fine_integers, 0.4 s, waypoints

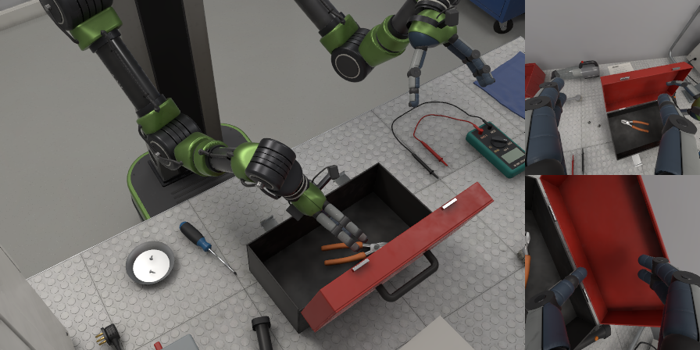R 740 36 267, 76 39 -52, 63 -23 74, 72, tips 0 -45 145, 12 44 146, -12 44 147. L 673 292 481, 80 -17 -57, -23 -97 -4, 126, tips 0 75 145, 12 -74 147, -12 -74 147. Camera 1177 -381 1251, -54 28 -80, 51 86 -4
74033,3621,26749,18124,17494,13582,7218,0,-4545,14516,1152,4362,14631,-1151,4403,14677,67317,29229,48112,26990,-3408,14158,12610,0,7519,14543,1151,-7410,14652,-1152,-7410,14652

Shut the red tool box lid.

80612,-680,31756,16376,17581,9115,7235,0,-4572,14517,1152,4397,14632,-1151,4369,14676,67308,29238,48116,26994,-3411,14156,12610,0,7520,14542,1151,-7410,14652,-1152,-7410,14652
